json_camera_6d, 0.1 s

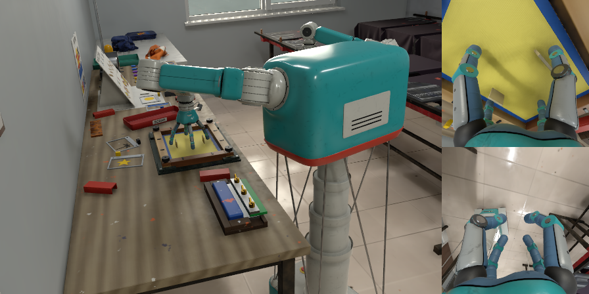R 404 -320 1926, 7 91 41, 96 6 -29, 43, tips 0 -28 123, 28 0 123, 0 28 123, -28 0 123. L -123 -29 1630, 5 91 40, 97 -15 20, 126, tips 0 72 124, 73 0 123, 0 -71 123, -73 0 123. Base. Camera 672, -6 -91 -41
{"right": {"position": [0.404, -0.320, 1.926], "rotation": [0.287, -0.414, 0.864, 0.956, 0.060, -0.289], "gripper": 0.043, "thumb": [0.000, -0.028, 0.123], "index": [0.028, 0.000, 0.123], "middle": [0.000, 0.028, 0.123], "ring": [-0.028, 0.000, 0.123]}, "left": {"position": [-0.123, -0.029, 1.630], "rotation": [-0.246, -0.381, 0.891, 0.968, -0.148, 0.204], "gripper": 0.126, "thumb": [0.000, 0.072, 0.124], "index": [0.073, 0.000, 0.123], "middle": [0.000, -0.071, 0.123], "ring": [-0.073, 0.000, 0.123]}, "base": [0.000, 0.000, 0.000]}

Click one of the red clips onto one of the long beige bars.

{"right": {"position": [0.404, -0.320, 1.926], "rotation": [0.287, -0.414, 0.864, 0.956, 0.060, -0.288], "gripper": 0.043, "thumb": [0.000, -0.028, 0.123], "index": [0.028, 0.000, 0.123], "middle": [0.000, 0.028, 0.123], "ring": [-0.028, 0.000, 0.123]}, "left": {"position": [-0.123, -0.031, 1.629], "rotation": [-0.246, -0.381, 0.891, 0.968, -0.148, 0.203], "gripper": 0.126, "thumb": [0.000, 0.068, 0.124], "index": [0.068, 0.000, 0.124], "middle": [0.000, -0.067, 0.123], "ring": [-0.069, 0.000, 0.123]}, "base": [0.000, 0.000, 0.000]}
